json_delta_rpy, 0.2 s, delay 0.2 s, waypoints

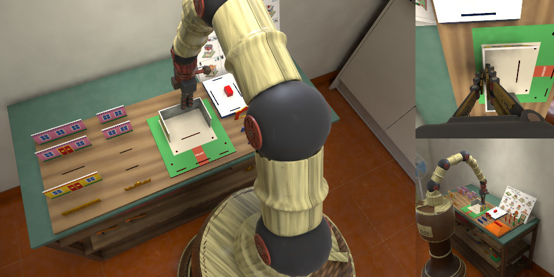R 559 -287 80, 1 0 -100, -91 42 -1, 3. Base. Camera 121 173 984, 27 -39 -88, -76 -65 6

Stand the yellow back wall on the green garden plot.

{"arm": {"position": {"x": -0.6, "y": 0.3, "z": -0.8}, "rotation": {"roll": 0.2, "pitch": 0.0, "yaw": 0.0}, "grip": 0.14}, "base": {"forward": 0.7, "left": 0.6, "turn_left": 0.0}}
